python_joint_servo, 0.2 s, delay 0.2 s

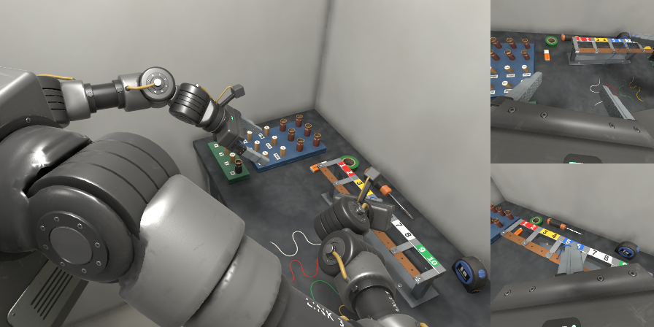R joints -14 58 -14 110 15 -49 47, 498 -570 189, 78 -40 -49, -32 -92 24, 0. L joints 61 -18 -66 42 -38 -17 -133, 600 -282 218, 28 -72 -63, -93 -36 0, 110. Torso joints 934. Camera -110 -425 813, 72 18 -67, 25 -97 0
right.servo_j([-0.239, 1.018, -0.236, 1.925, 0.264, -0.861, 0.824])
right.gripper.move(0.000)
left.servo_j([1.057, -0.322, -1.148, 0.740, -0.661, -0.291, -2.315])
left.gripper.move(0.110)
torso.move(0.934)

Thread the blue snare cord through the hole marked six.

right.servo_j([-0.243, 1.016, -0.238, 1.925, 0.271, -0.859, 0.819])
